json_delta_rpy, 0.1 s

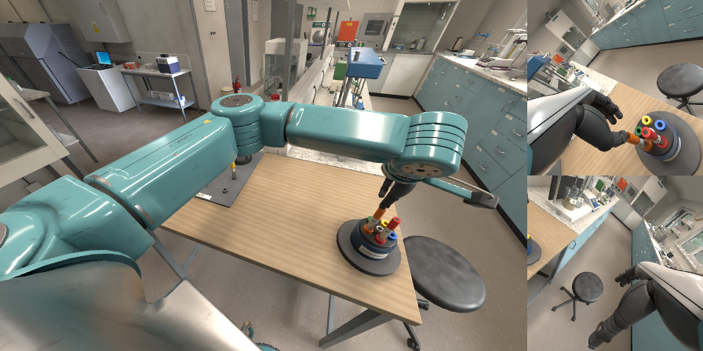R 413 -419 316, 0 0 -100, 100 0 0, 96, tips 15 -12 123, 21 106 124, 4 106 125. L 511 -37 192, 0 -1 -100, -100 2 0, 22, tips 14 -29 123, 24 -67 125, 6 -67 125. Base. Head 34 42. Camera 120 47 515, 62 42 -66, 56 -83 0

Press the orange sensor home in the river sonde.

{"left": {"position": {"x": -0.1, "y": 0.2, "z": 4.4}, "grip": 0.28}}
